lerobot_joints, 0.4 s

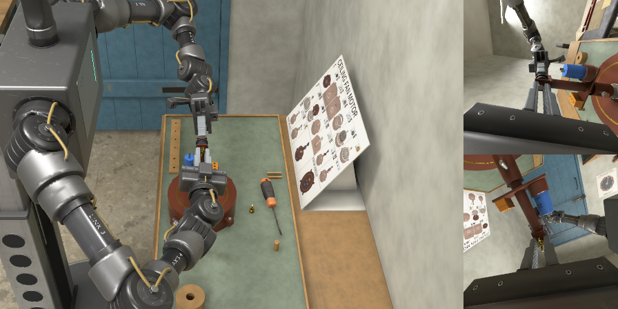R joints 57 51 -89 120 -1 22 68, 405 -51 261, -1 100 0, -98 -1 18, 14. L joints 65 45 -103 121 10 13 -37, 406 12 262, 3 -100 0, 10 0 -100, 11. Torso joints 811. Base. Camera 405 -1148 1294, 5 73 -69, 100 -4 4
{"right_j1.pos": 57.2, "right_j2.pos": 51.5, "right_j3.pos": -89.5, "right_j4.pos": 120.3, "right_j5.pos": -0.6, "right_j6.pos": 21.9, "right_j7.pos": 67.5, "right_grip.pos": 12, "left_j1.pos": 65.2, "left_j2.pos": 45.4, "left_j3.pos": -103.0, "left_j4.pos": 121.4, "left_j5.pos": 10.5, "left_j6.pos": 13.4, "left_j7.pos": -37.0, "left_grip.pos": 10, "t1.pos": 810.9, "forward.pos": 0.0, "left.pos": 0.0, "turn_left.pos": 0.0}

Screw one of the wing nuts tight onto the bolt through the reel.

{"right_j1.pos": 56.0, "right_j2.pos": 51.3, "right_j3.pos": -87.1, "right_j4.pos": 120.4, "right_j5.pos": -2.7, "right_j6.pos": 21.5, "right_j7.pos": 119.2, "right_grip.pos": 0, "left_j1.pos": 67.0, "left_j2.pos": 44.8, "left_j3.pos": -105.8, "left_j4.pos": 121.1, "left_j5.pos": 12.3, "left_j6.pos": 13.7, "left_j7.pos": -79.4, "left_grip.pos": 0, "t1.pos": 812.6, "forward.pos": 0.0, "left.pos": 0.0, "turn_left.pos": 0.0}
